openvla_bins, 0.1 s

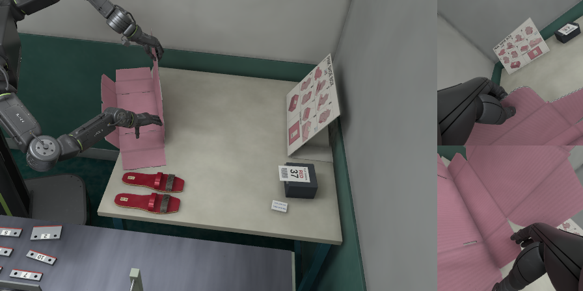R -290 -67 1663, 13 58 80, 74 -60 31, 81, tips 12 -12 103, 17 90 104, 3 92 104, -10 92 101, -24 89 85. L -255 -338 1596, 3 69 73, -97 21 -16, 0, tips 13 -46 101, 17 -56 105, 4 -57 105, -11 -59 102, -24 -60 92. Base. Camera 2045, 6 -70 -71

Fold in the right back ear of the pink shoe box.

135 131 127 133 137 127 255 128 128 128 128 128 128 128 128 128 128 128 128 128 128 128 128 128 128 128 128 128 0 128 128 128 128 128 128 128 128 128 128 128 128 128 128 128 128 128 128
